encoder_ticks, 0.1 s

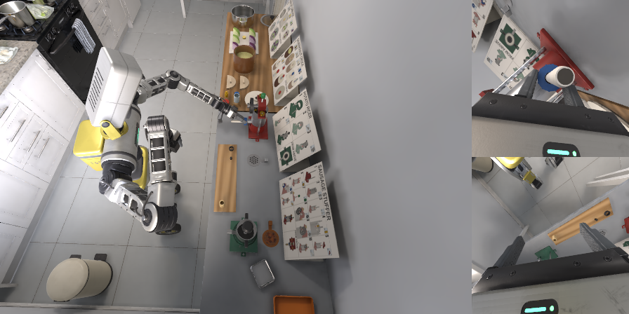R joints 121 40 -75 124 -50 103 -58, 260 -119 381, 0 0 -100, 50 87 1, 110. L joints 63 50 -92 70 22 6 96, 644 269 70, 81 -43 -41, 14 80 -58, 47. Torso joints 470. Base. Camera 436 -575 1161, 9 47 -88, 99 -14 3
3425,2503,1190,3458,1478,3217,1385,110,2768,2616,996,2842,2303,2117,3135,47,470,0,0,2048

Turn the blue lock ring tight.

3424,2503,1190,3456,1477,3217,1384,110,2801,2610,976,2942,2168,1861,3030,42,470,0,0,2048
